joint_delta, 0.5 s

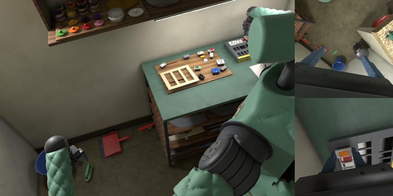R joints 23 74 -40 46 91 -68 -91, 529 -1058 896, 1 0 -100, -83 56 -1, 45. L joints 28 68 -30 112 72 -97 32, 649 498 1094, 0 0 -100, 0 100 0, 110. Torso joints 886. Base. Camera 16 539 2076, 49 -43 -76, -76 -64 -12

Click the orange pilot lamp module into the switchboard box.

R514468500457485505478490 L502498499500499497501500 B500500500
